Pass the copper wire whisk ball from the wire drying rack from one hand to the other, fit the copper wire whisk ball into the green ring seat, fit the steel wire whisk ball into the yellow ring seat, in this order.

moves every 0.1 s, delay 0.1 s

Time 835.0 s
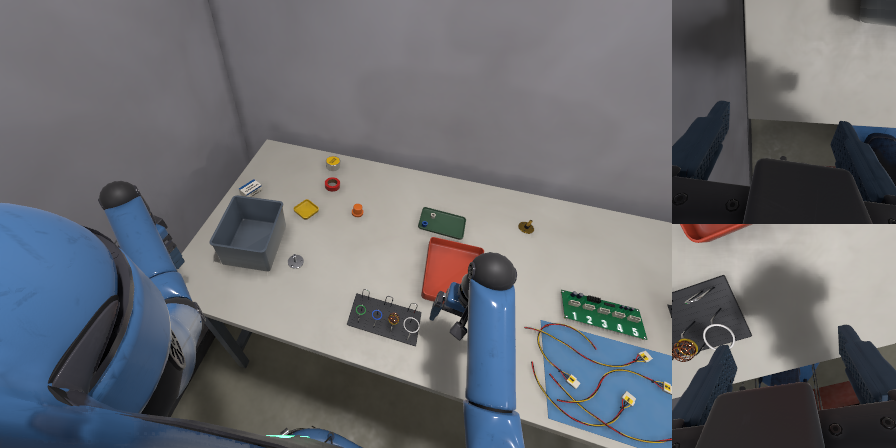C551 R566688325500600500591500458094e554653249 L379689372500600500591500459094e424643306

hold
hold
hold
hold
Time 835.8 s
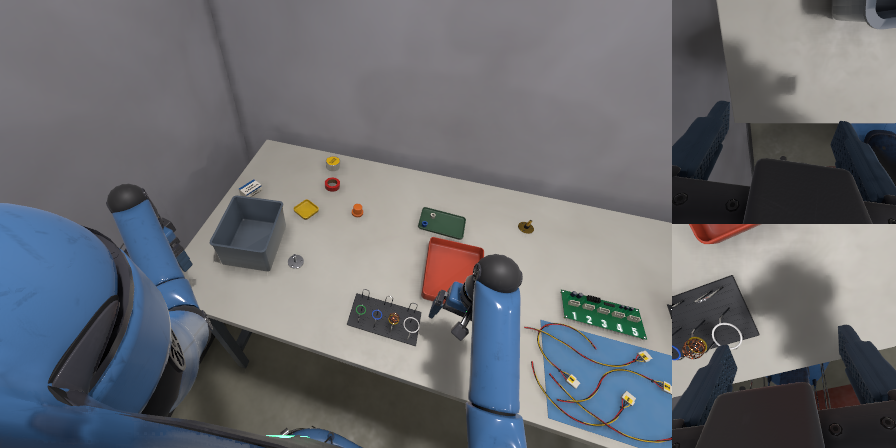C551 R565688326494600504589507456093e555653249 L388689370503600501587498451094e427646304

R495497505508505511460 L551501488503513495460
R495497505508506512471 L551501488503513495467
R494497506508506512500 L551501489504514495500
R494496506507506511500 L551501489505514495500
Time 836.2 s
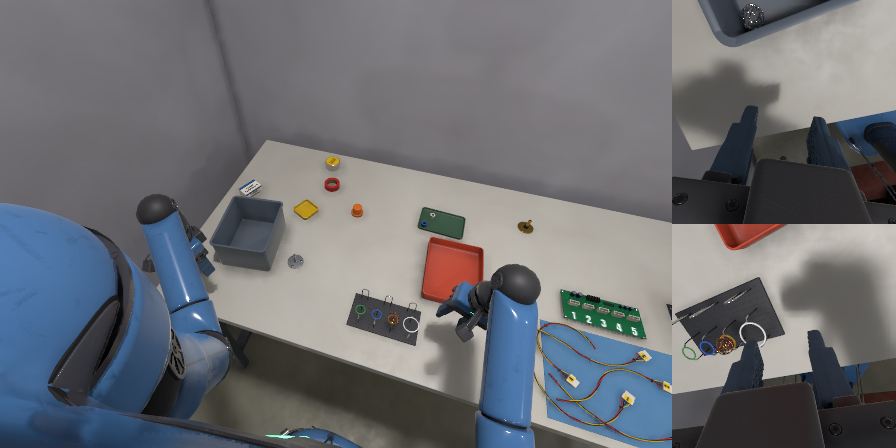C551 R562687329478596517582528450042e556654246 L410689365510599504575495434043e437652295

R494495506508506511500 L551501488504514495500
R495496506508506512500 L551501488504514495500
R495496505508506512500 L552501488503514494500
R495496506508506512500 L552501488502514494500
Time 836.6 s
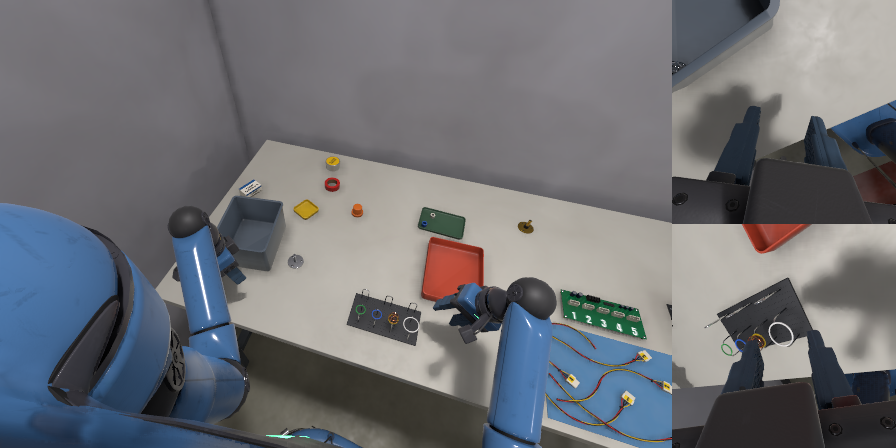C551 R560685332464588530571547447042e556655242 L433689360518598508559496419042e445656284

R495496506508506512500 L552501487501514494500
R495496506508506512500 L552501487500514494500
R495495506508506511500 L551501487499514494500
R495495506508506511500 L551501487499515494500
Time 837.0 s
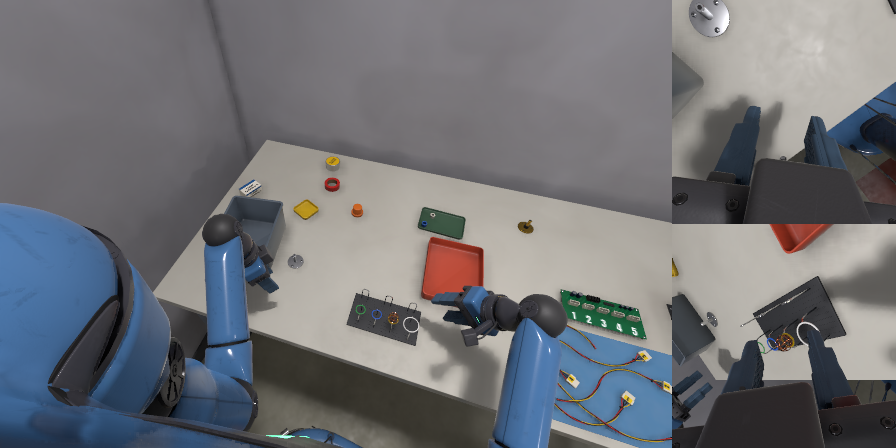C551 R558683334452576544555565448042e556656237 L456690354527596504539492408042e450657277

R496495506508506512500 L551501487500515494500
R496495505508506512500 L552501487502514494500
R496494505508506512500 L552500488502514494500
R496494505508506512500 L551500488502514494500
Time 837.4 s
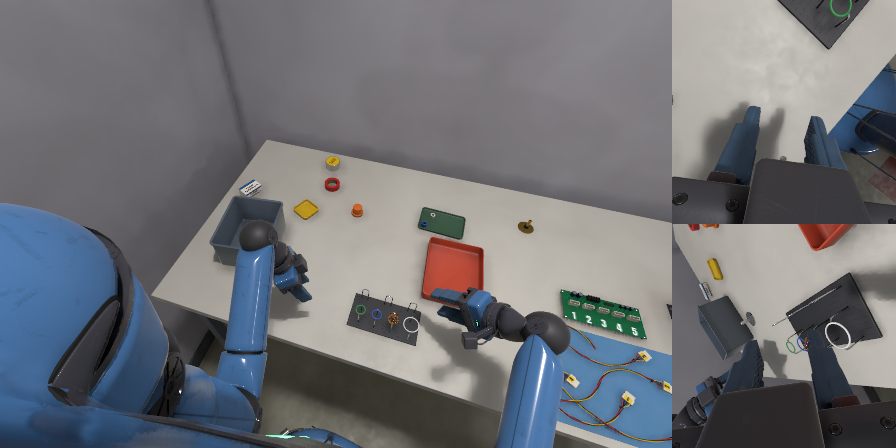C551 R556681337445560558538580453042e555657232 L479690348535594498517491402042e452658273

R496495506508506511500 L551501487502514494500
R496495506508506511500 L552501487502514494500
R496495505508506512500 L552500488502514494500
R497494505508506512500 L551500488502514494500
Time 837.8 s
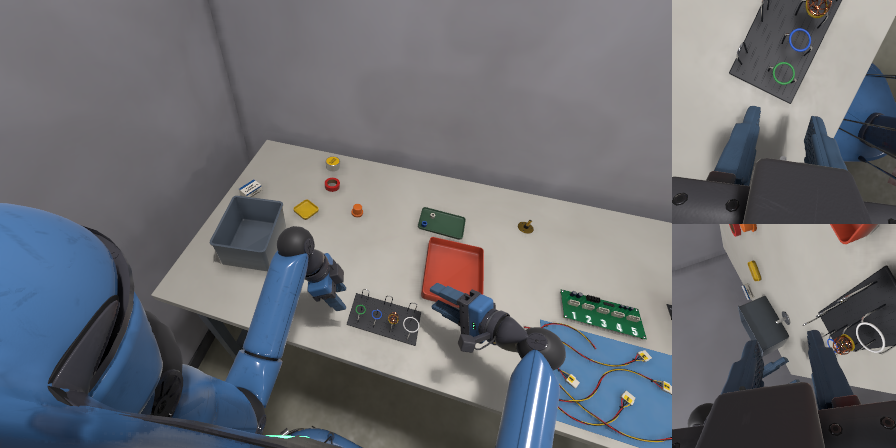C551 R554679339441542569519590460042e553658228 L502691342541591492495494400042e454658273

R498494505507506511500 L550500488503513494500
R498495504507505510500 L548500488502513494500
R498496503506504508500 L539500490502511495500
R498497502504503506500 L528500494501507497500
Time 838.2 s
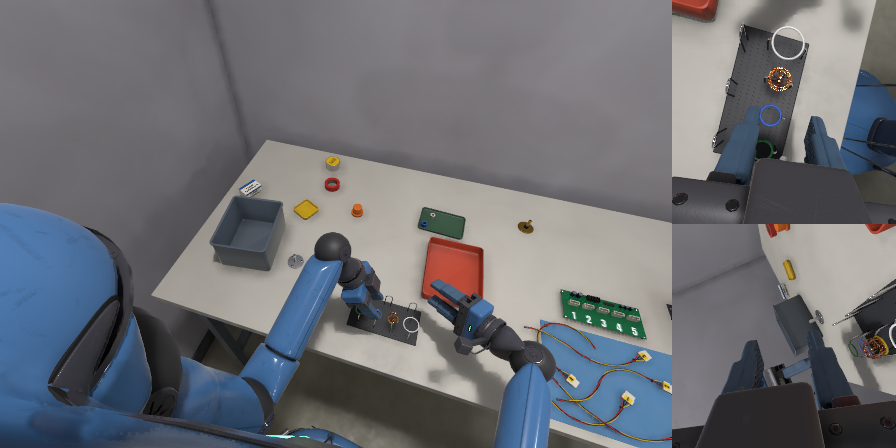C551 R553676342442525578500595470042e551658225 L523691336546588486474498403042e457657276

R498498501502502503500 L515500497500503498500
hold
hold
R500500500
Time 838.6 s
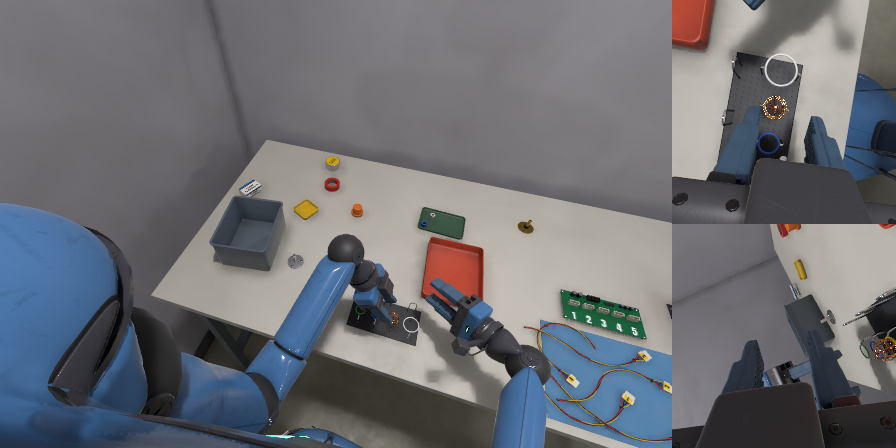C551 R552676342443520580496596472042e551658224 L528691335547587485470499405042e459657278

L500502501
L502511503501501500500
L504520505
L505523504
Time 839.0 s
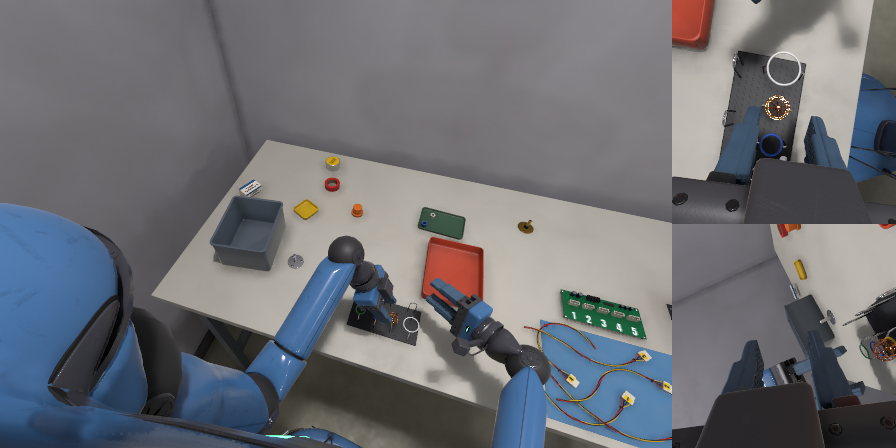C551 R552676342443520580496596472042e551658224 L529694336547587485469500405042e459657278

L504521502
L504519499
L504516498
L502509499
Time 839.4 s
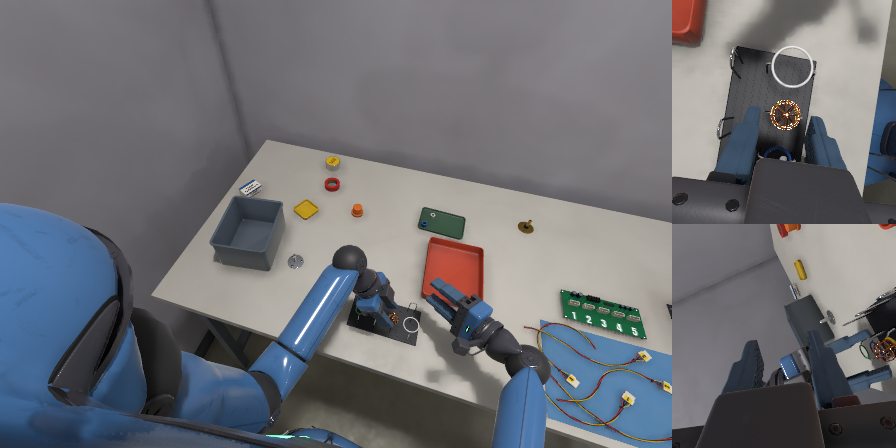C551 R552676342443521580496596472042e551658224 L531704336547587485469500405042e460657278

hold
L500500500
L500500500500500500480
hold
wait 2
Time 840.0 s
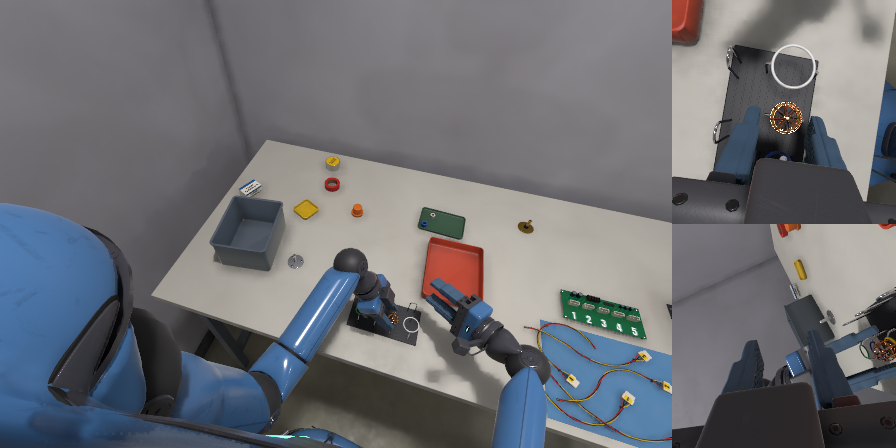C551 R552676342443521579496596472042e551658224 L531705337547587485469500405040e460657278

hold
hold
hold
L500500499500500500494
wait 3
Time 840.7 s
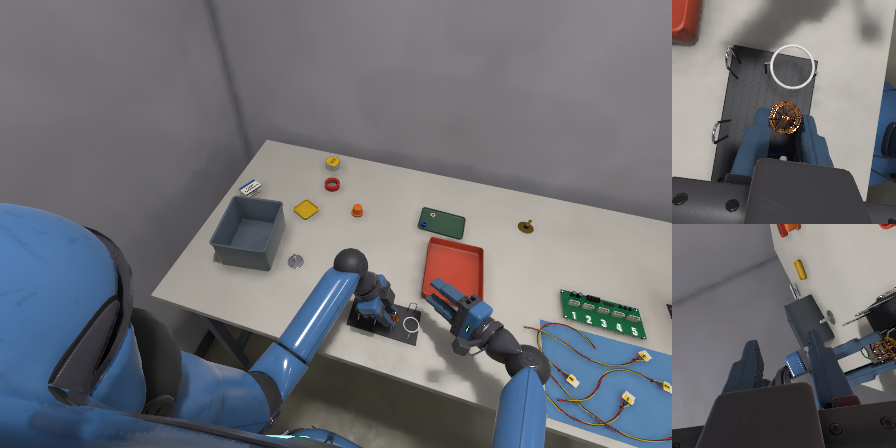C551 R552676342443521579496596472042e551658224 L531705336547587485469500405027e460657278

R496501501 L497488501
R492502503 L495476503499499499500
R491502504 L497470506494497496500
R491502504 L501469509490495494500
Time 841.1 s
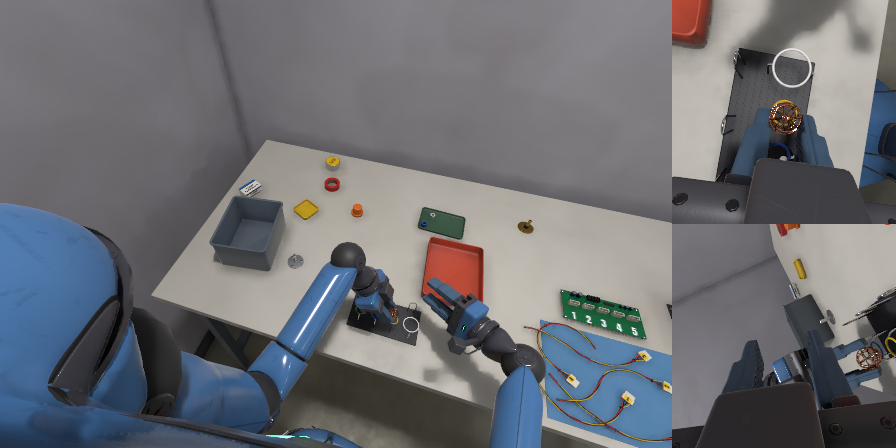C551 R550676343443520579496596472042e551658224 L530698337549586484471499404027e459657278

R491502504 L504472510488495493500
R492502503501500500500 L506476510487494493500
R493502503 L506478510487494493500
R493502502 L506480509488494493500
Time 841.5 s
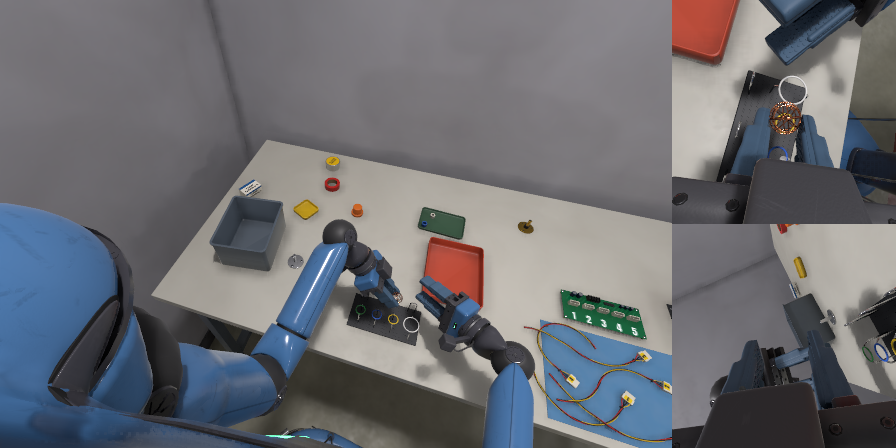C551 R547677344443520580496596473042e551658224 L532687341559576474478484404027e462655285

R492502502 L505484507490495494500
R493502502 L503488505493497496500
R496501502 L501494503
hold
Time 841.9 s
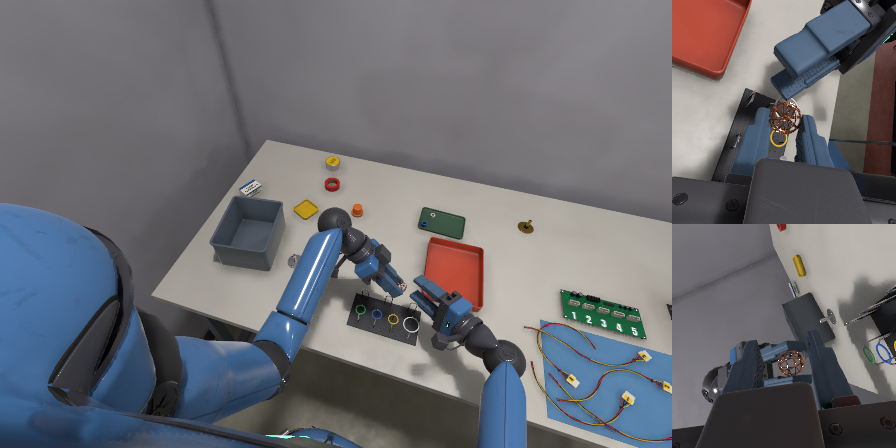C551 R544678346443520580496596473042e551658224 L534680345567568468483473405027e463654291

hold
hold
hold
R491500501
R483500503500500501500
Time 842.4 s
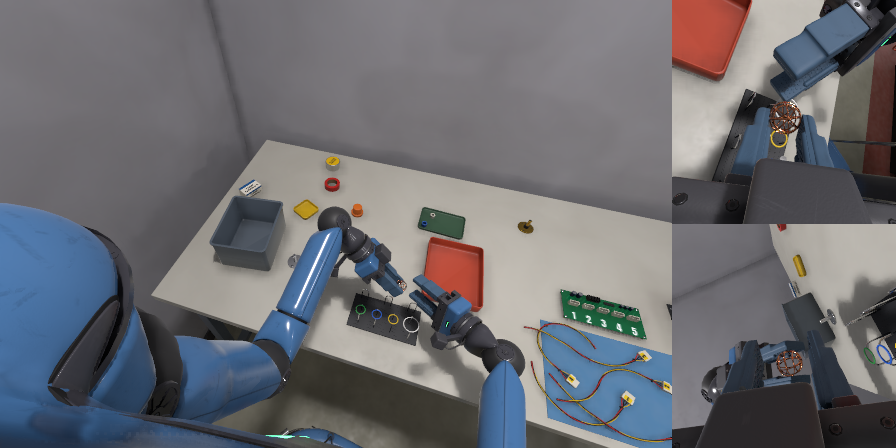C551 R543678346443520580496596473042e551658224 L534680345567568468483473405027e463654291

R481499503
R483499503
R490500502
hold
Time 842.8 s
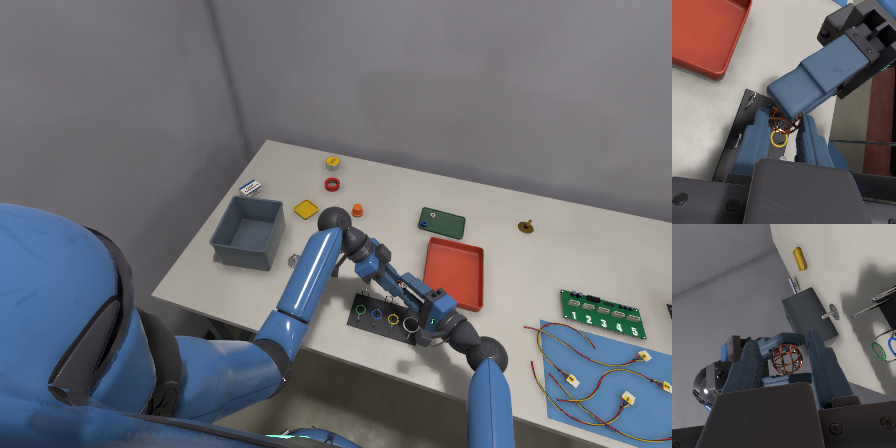C551 R535678347443519580495596473042e550658223 L534680345567568468483473405027e463654291

hold
R501499500499500500480
R500499500
hold
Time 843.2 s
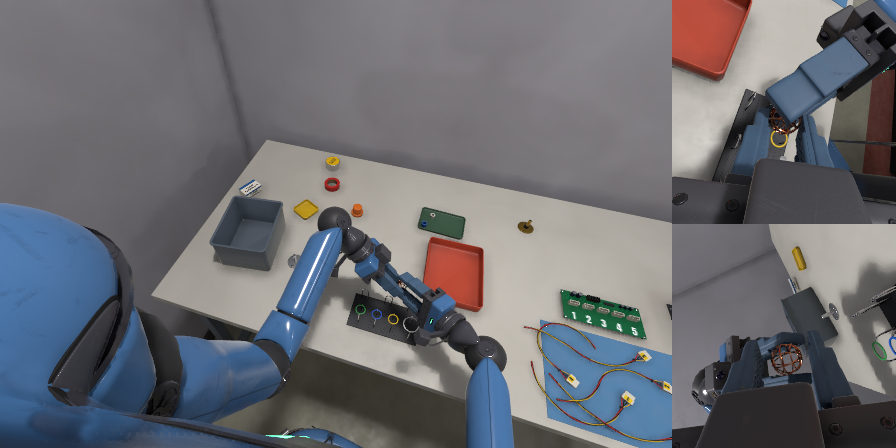C551 R535678348443520580495596472042e550658224 L534680345566568468483473405027e463654291

hold
hold
hold
hold
R500500500501500500494
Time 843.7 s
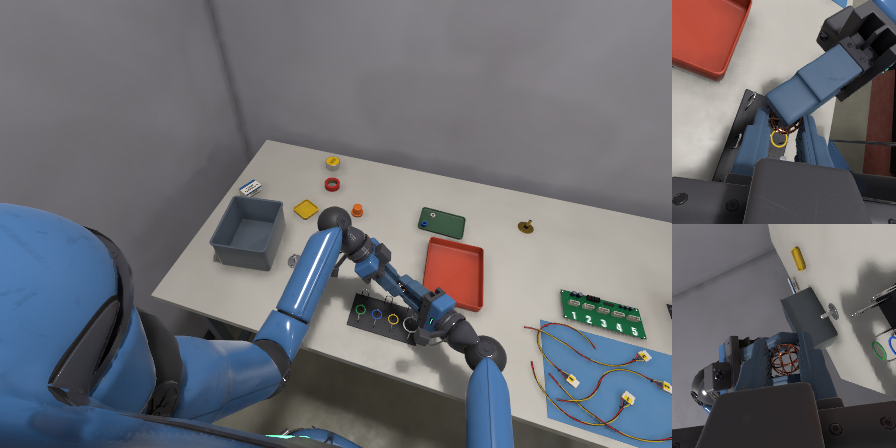C551 R535678348443520580495596472027e550658224 L534680345567568468482473405027e463654291

hold
hold
R500499500500500500500 L500499499499500500500
hold
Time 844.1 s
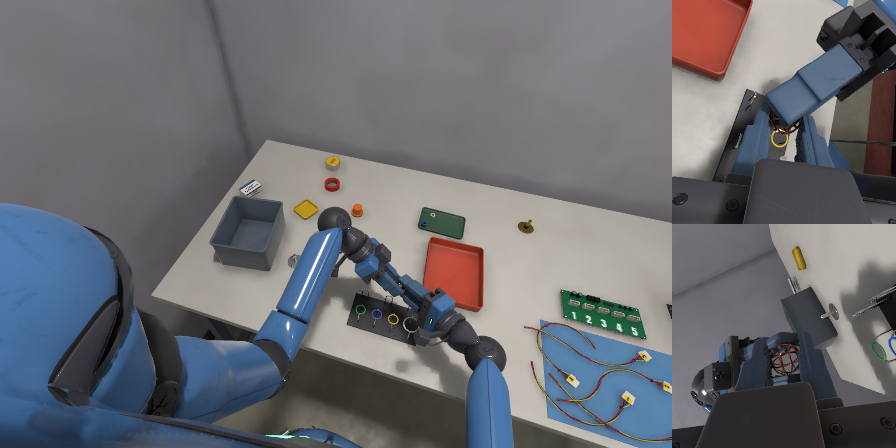C551 R535678348443520580495596473027e550658224 L534680345567568469483473405027e463654291

hold
L500500500500500500518
hold
L500500499
hold
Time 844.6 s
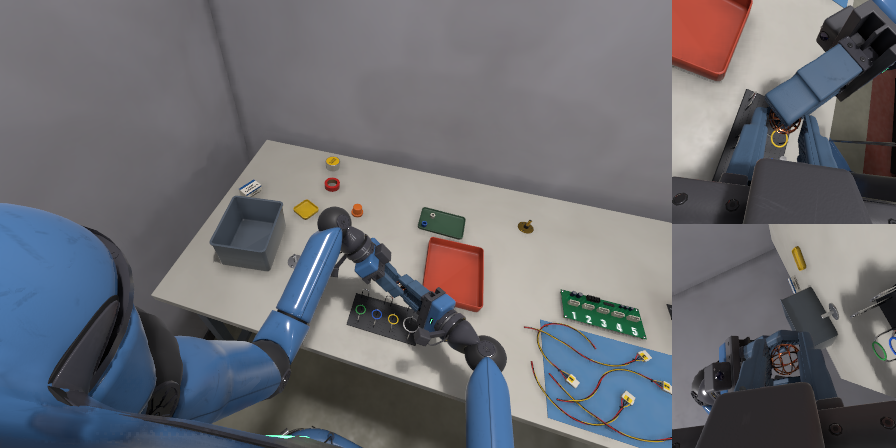C551 R535678348443520580495596473027e550658224 L534680345567568468483473405038e463654291

R500500499
hold
L498500501500500500485
R504501499497501499500 L486500504
R508502498493503498500 L473500508500499502500
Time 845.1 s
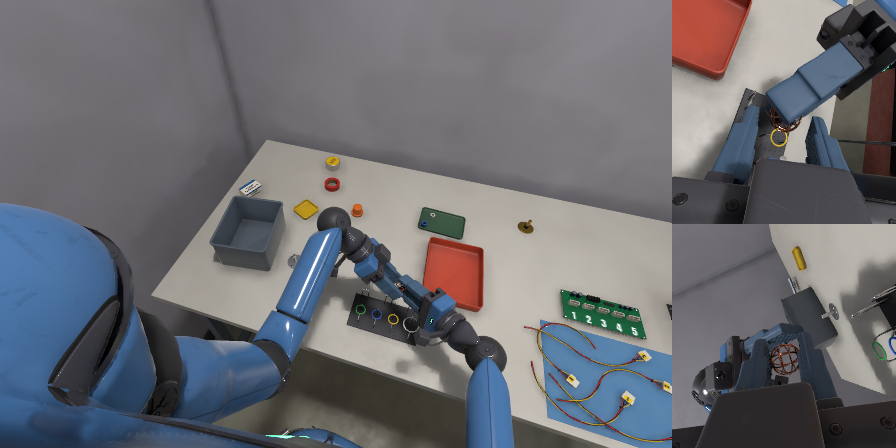C551 R535678347443520580495596472027e550658224 L533680345566568468483473405045e463654291

R501504498488505497500 L461501515500496508500
R492505499485507496500 L454502521500494513500
R489505500484508495500 L453501525501492515500
R489505500483507496500 L455502526502491515500
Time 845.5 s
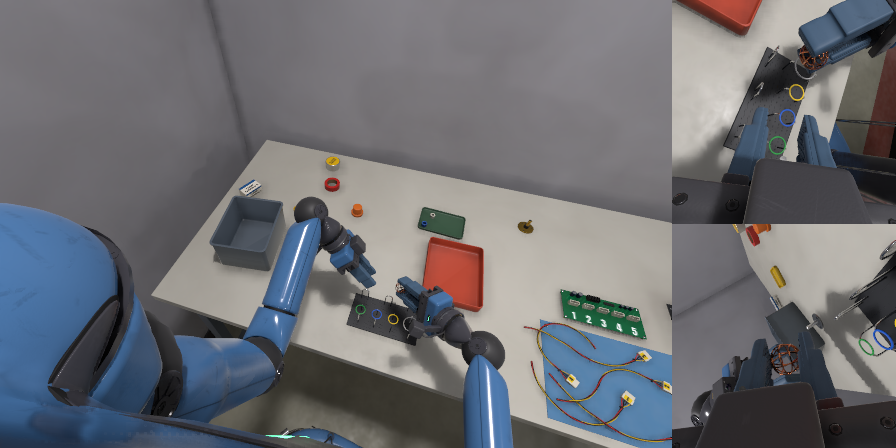C551 R535680347451538579497589455027e550658222 L515681352559576473493471404030e460654293

R490505500483507496500 L456502526505490514500
R490505499483508495500 L457501527507489513500
R490504498484508495500 L457501527508489513500
R490504498484508496500 L456501526508489514500
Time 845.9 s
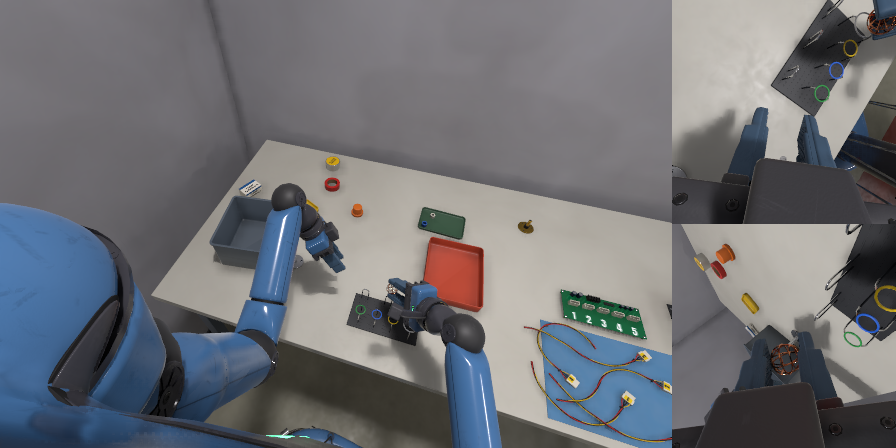C551 R530683347464561571496575434027e550658225 L496681364546588488513479403030e457653295

R490505498483508496500 L454501526506490516500
R489505498483507496500 L454501527505491517500
R489505498483507496500 L454501527504492517500
R490504498483507495500 L453500526502493517500
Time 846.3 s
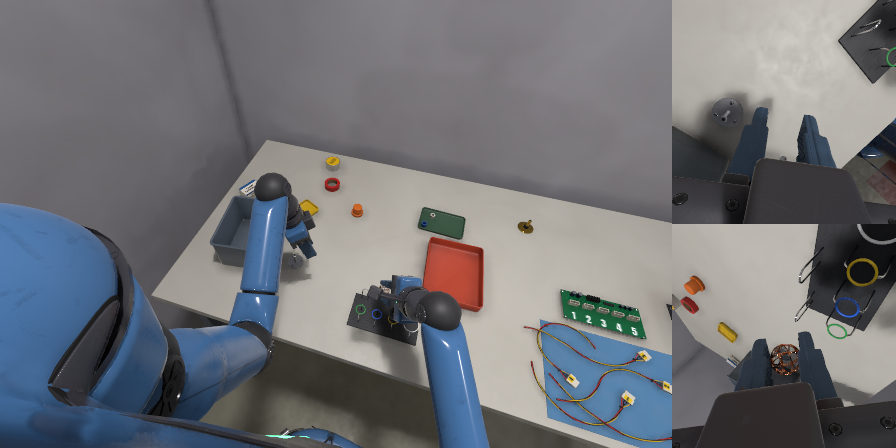C551 R525685346475579557492556418027e548657234 L476682376525597501531493405030e455652299

R490503497483507495500 L453500524500493518500
R489503496483507496500 L453500524499493518500
R488503496484507496500 L455499523496494518500
R489503497484508495500 L456498521494494517500
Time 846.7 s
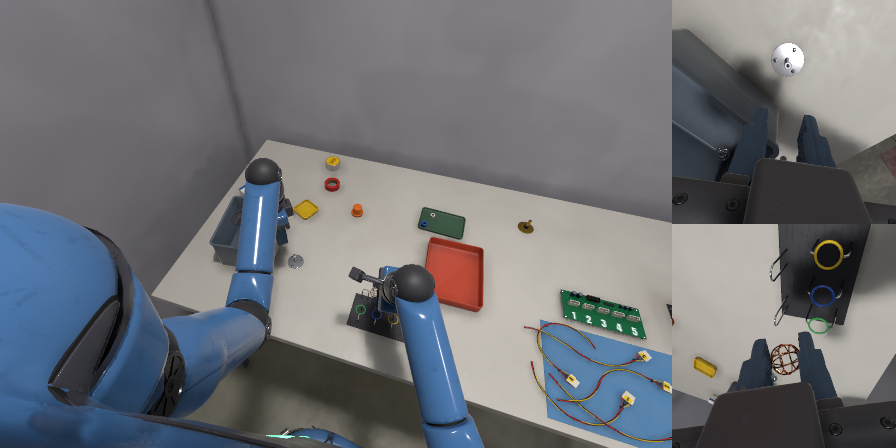C551 R521686344487592537485535407027e545654246 L455682386499600501541501409030e453648308

R489503497483508495500 L459498519492493515500
R488503497483507496500 L462499518490492514500
R489506497484507496500 L465498516489492513500
R490510496485507496500 L468497514491493511500
